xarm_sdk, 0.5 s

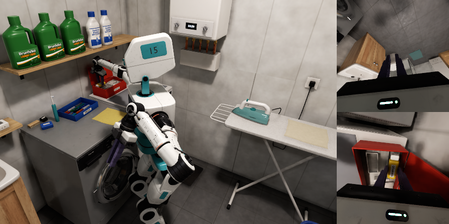R 233 -893 106, -5 -36 -93, 62 -74 25, 35. L 324 333 245, 49 13 -86, -26 97 0, 18. Base. Camera 383 1097 939, -33 -80 -51, -93 37 3
right.set_servo_cartesian([232.6, -893.0, 105.9, 164.9, 15.0, 35.9])
right.set_gripper_position(232)
left.set_servo_cartesian([324.3, 332.7, 245.5, 179.7, 30.4, -165.1])
left.set_gripper_position(117)
base.move(0.0, 0.0, 0.0)

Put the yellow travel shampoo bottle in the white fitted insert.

right.set_servo_cartesian([231.2, -894.5, 99.4, 164.2, 14.9, 35.2])
right.set_gripper_position(0)
left.set_servo_cartesian([324.3, 332.7, 245.4, 179.7, 30.4, -165.1])
base.move(-0.1, 0.0, 0.0)
